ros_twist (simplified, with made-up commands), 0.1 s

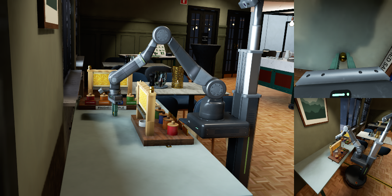R 624 -162 16, 0 0 -100, 24 -97 0, 21. Base. Camera 820 1559 503, -22 -95 -22, -98 21 4

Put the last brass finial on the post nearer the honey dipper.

twist: {linear: {x: 0.002, y: 0.000, z: 0.098}, angular: {x: 0.00, y: 0.00, z: 0.00}}
gripper: {position: 0.012}
cmd_vel: {linear: {x: 0.000, y: 0.000}, angular: {z: 0.00}}
